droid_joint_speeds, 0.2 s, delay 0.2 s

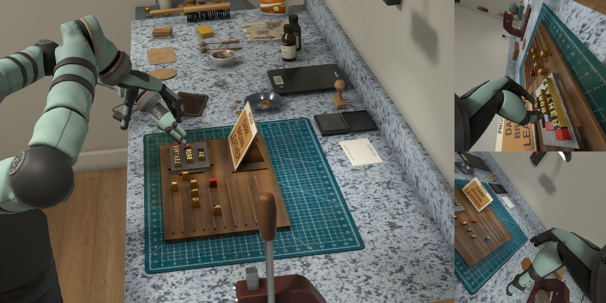R joints 115 83 -60 120 134 -115 103, 419 -206 326, 0 0 -100, 100 0 0, 81, tips 13 -10 103, 18 89 104, 3 90 105. L joints 63 71 -55 115 81 -46 -7, 535 162 68, 50 3 -87, -26 96 -12, 10, tips 13 -23 105, 13 -56 105, 6 -37 62. Torso joints 237. Base. Camera 260 -1457 952, 20 85 -49, 96 -27 -6

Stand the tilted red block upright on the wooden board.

[0.00, 0.00, 0.00, 0.00, 0.00, 0.00, 0.00, 0.00, 0.000, 0.000, 0.000, 0.000, 0.000, 0.000, 0.000, 0.000, 0.000, -0.18, 0.03, 0.13, -0.22, 0.79, 0.04, -1.53, 0.88, 0.000, 0.000, 0.000, 0.000, 0.000, 0.000, 0.000, 0.000, 0.000, 0.000, 0.000, 0.000, 0.00]
